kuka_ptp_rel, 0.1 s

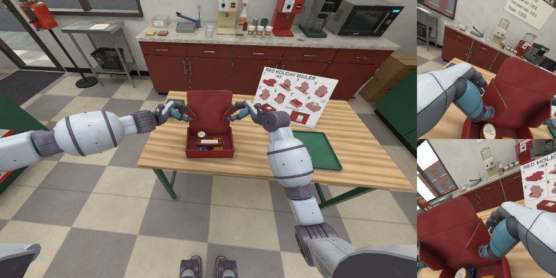R joints 26 19 -8 108 41 -57 48, 722 -118 182, 22 79 -58, 97 -26 0, 47, tips 21 24 154, 30 91 154, 6 91 154. L joints 73 57 -86 108 14 -24 129, 718 108 181, 20 -80 -57, -97 -25 0, 46, tips 21 -25 153, 30 -91 154, 6 -92 154. Torso joints 543. Base. Head 0 52. Camera 137 0 715, 62 0 -79, 0 -100 0

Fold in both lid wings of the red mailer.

R: PTP_REL {A1 -0.05, A2 -0.06, A3 -0.04, A4 -0.02, A5 -0.07, A6 0.07, A7 -0.01}
R: GRIP(42.0)
R: SET_thumb({thumb_x -0.9, thumb_y 4.3, thumb_z -1.0})
R: SET_index({index_x 0.0, index_y -1.5, index_z 0.0})
R: SET_middle({middle_x 0.2, middle_y -3.4, middle_z 0.2})
L: GRIP(43.5)
L: SET_thumb({thumb_x -1.3, thumb_y -2.9, thumb_z 0.0})
L: SET_index({index_x 0.0, index_y 3.4, index_z 0.0})
L: SET_middle({middle_x 0.0, middle_y 3.0, middle_z 0.0})
